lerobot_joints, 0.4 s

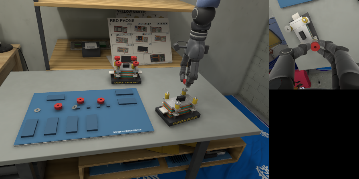R joints 128 53 -131 128 -70 12 -162, 593 -331 149, 0 -1 -100, 78 -62 0, 20, tips 0 -21 176, 15 21 178, -15 22 178. Torso joints 633. Base. Camera 170 296 522, 66 -54 -52, -60 -80 7
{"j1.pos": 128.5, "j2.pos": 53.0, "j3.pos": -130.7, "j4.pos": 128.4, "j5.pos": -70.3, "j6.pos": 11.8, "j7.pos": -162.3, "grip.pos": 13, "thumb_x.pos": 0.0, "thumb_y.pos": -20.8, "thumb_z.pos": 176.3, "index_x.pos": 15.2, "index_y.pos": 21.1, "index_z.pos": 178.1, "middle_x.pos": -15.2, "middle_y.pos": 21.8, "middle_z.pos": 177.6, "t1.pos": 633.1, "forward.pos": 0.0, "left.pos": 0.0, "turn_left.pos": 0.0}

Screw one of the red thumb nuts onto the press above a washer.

{"j1.pos": 127.5, "j2.pos": 52.8, "j3.pos": -131.8, "j4.pos": 128.5, "j5.pos": -69.0, "j6.pos": 10.2, "j7.pos": -162.2, "grip.pos": 3, "thumb_x.pos": 0.0, "thumb_y.pos": -10.0, "thumb_z.pos": 172.5, "index_x.pos": 15.2, "index_y.pos": 12.1, "index_z.pos": 175.1, "middle_x.pos": -15.2, "middle_y.pos": 14.0, "middle_z.pos": 174.9, "t1.pos": 632.9, "forward.pos": 0.0, "left.pos": 0.0, "turn_left.pos": 0.0}
